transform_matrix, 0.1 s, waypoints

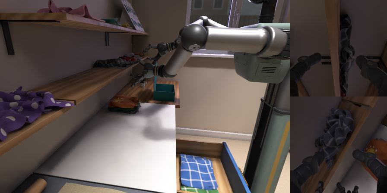R 688 -193 1163, 94 1 -34, -29 -51 -81, 45, tips 0 -32 145, 23 102 129, 0 30 146, -23 100 131. L 748 -17 1082, 98 -17 -3, 2 -10 99, 54, tips 0 37 145, 23 -103 129, 0 -35 146, -23 -102 130. Base. Camera 467 1028 1268, 17 -93 -32, -98 -19 2
right matrix: 0.184 -0.288 0.940 0.688 -0.862 -0.507 0.014 -0.193 0.472 -0.812 -0.342 1.163; gripper: 0.045; thumb: 0.000 -0.032 0.145; index: 0.023 0.102 0.129; middle: 0.000 0.030 0.146; ring: -0.023 0.100 0.131
left matrix: 0.177 0.015 0.984 0.748 0.980 -0.100 -0.174 -0.017 0.095 0.995 -0.033 1.082; gripper: 0.054; thumb: 0.000 0.037 0.145; index: 0.023 -0.103 0.129; middle: 0.000 -0.035 0.146; ring: -0.023 -0.102 0.130
base: 0.000 0.000 0.000

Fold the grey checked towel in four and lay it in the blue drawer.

right matrix: 0.182 -0.294 0.938 0.688 -0.867 -0.498 0.012 -0.193 0.464 -0.816 -0.345 1.162; gripper: 0.044; ring: -0.023 0.104 0.128
left matrix: 0.154 -0.002 0.988 0.760 0.986 -0.065 -0.153 -0.021 0.065 0.998 -0.008 1.074; gripper: 0.055; thumb: 0.000 0.038 0.145; index: 0.023 -0.102 0.130; middle: 0.000 -0.036 0.146
